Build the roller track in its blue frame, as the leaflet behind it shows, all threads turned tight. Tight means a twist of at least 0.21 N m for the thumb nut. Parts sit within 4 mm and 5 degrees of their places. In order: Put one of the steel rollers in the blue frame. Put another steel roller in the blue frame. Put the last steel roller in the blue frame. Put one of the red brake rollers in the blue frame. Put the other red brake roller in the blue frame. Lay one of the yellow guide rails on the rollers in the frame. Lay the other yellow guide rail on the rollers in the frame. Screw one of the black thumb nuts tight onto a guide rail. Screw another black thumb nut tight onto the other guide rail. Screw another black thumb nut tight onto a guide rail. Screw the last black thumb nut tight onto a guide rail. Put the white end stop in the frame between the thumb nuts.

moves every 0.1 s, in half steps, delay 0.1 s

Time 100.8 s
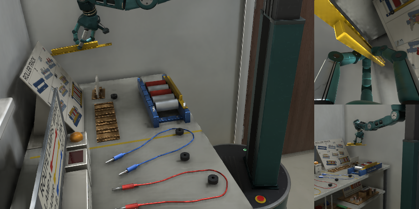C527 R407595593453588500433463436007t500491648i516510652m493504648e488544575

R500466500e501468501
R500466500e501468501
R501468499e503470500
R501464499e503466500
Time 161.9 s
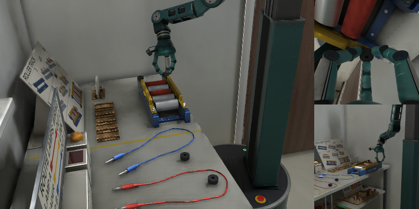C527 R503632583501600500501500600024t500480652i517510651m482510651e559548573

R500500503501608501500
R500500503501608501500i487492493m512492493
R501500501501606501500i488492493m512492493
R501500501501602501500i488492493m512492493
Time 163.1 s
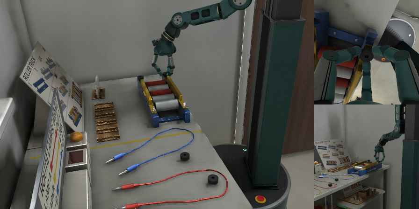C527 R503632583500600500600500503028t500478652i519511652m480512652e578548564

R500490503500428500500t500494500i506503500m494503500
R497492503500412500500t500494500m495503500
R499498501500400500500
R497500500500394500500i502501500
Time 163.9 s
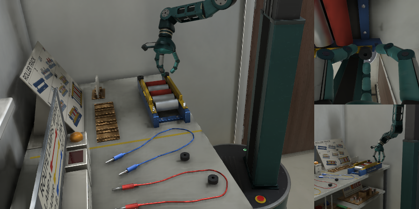C527 R503630584499600500515500599043t500470652i526515653m474515652e559548573

R500500500500392497500
R500500500501392499500
R500500500501392499500
R499500499501392499500
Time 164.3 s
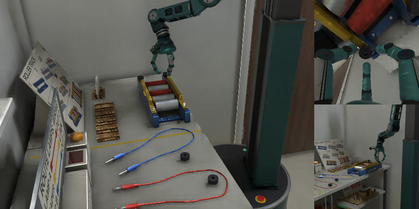C527 R503630584499600500439500579043t500470652i526515653m474515652e548546575

R499498499500394497500
R501498499501392499500
R501500499500392500500
R500500497500394500500
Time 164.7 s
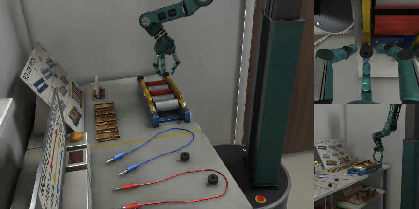C527 R503630584500600500401500510043t500470652i526515653m474515652e545545572

R499500499500394500500
R501500499500392500500
R503500500501392499500
R503500500503392500500
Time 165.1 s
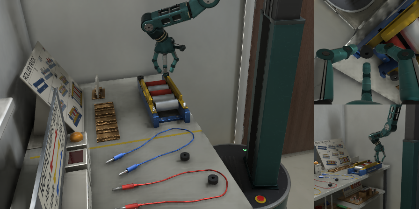C527 R503630583500600499417499444043t500470652i526515653m474515652e549546569

R500500500501394501500
R501500499500394500500
R501500499500392500500
R503506500499392501500
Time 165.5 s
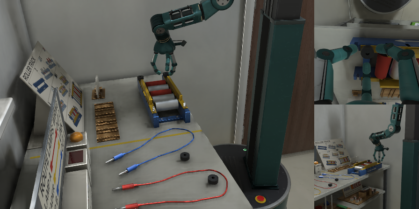C527 R503630583501600500493500400043t500470652i526515653m474515652e565549567

R501510499500396503500t500501500i498499500m501500500
R501510499500428503500t500507500i495497500m505497500
R501506499500470503500t500510500m508495500
R499504499t500505500i495497500m504498500
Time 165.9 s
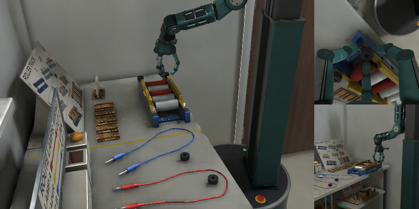C527 R503631583501600501551500414040t500472652i524514653m475514652e573549567

R499504499t500504500i495497500m504498500
Rt500502499i496498499m503498499
Rt500509497i490494495m510494496
R500500500500504500500t500511496i487492493m513492494
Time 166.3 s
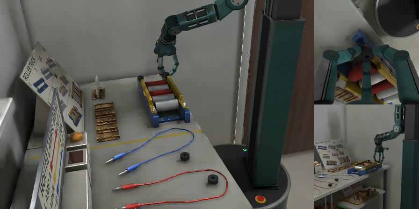C527 R503632583500600500553500415027t500479652i519511653m481511652e574549567

R501500499499536499500t500509496i489493494m511493494
R501500499499576499500i491495495m510494495
R500500500500600500500i491495496
R499498499500608500500i490494495
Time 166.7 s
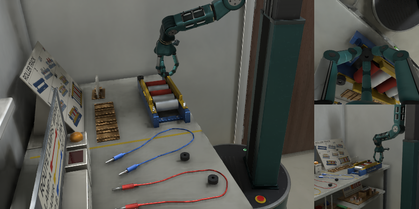C527 R503632583500600500519500402024t500480652i518510652m482510652e566549567

R500498497499608499500t500510496i488493494m512493494
R499500499499608499500t500511495i487492493m513492493
R499500499499608499500
R499498499500608497500
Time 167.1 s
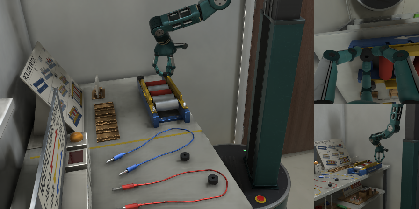C527 R503632583499600500451500413024t500480652i518510652m482510652e555548568

R499498499499608499500
R499498499499608499500t500511495
R497498500499608499500m514492493
R497498500499606501500
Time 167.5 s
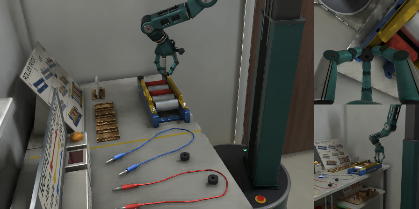C527 R503632583500600500401500486024t500480652i518510651m482510651e543545572

R497498500499606501500
R497500500500608500500
R497500500500608500500
R499498501499608501500
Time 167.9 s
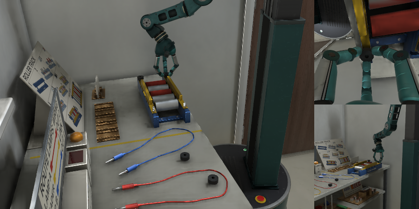C527 R503632583501600500421500561024t500480652i518510651m482510651e546545576

R499498501499606501500
R499500501501606501500
R499500501501608501500
R499498501500608503500
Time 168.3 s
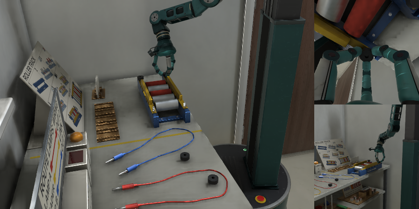C527 R503632583501600500489500599024t500480652i518510651m482510651e557548574

R500500503499608501500
R500500503500608500500
R500500503501608501500
R500500503501606501500
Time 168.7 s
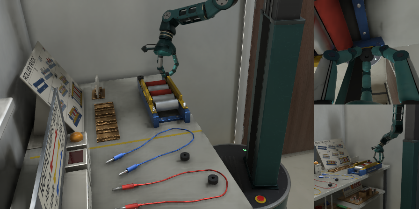C527 R503632583501600499557500582024t500480652i518510651m482510652e566549569

R501498501501596501500
R501500501503584500500
R501500501503574500500t500509497i491494496m511493495
R501498501501546501500t500503499i497498499m504498499
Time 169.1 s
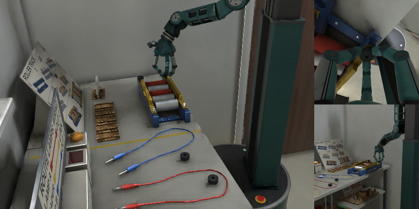C527 R503632583501600499598499518024t500480652i518510651m482510652e577549565

Rt500499500i501500500m499500500
R501498501500504500500t500499500
R501498501501498499500t500498499i501501499m499501499
R501496501501470499500t500498499i502501499m499501499
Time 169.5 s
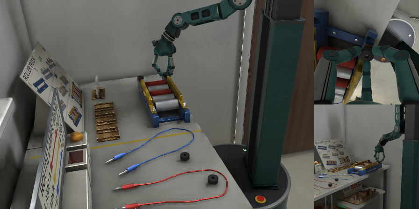C527 R503632583500600499600500504027t500478652i519511652m480511652e578548564

R500492503500440500500t500494500i505503500m495503500
R497490503500422500500t500493500i506503501
R499494501500406500500
R499498501500396500500t500498500i503502501m498501500
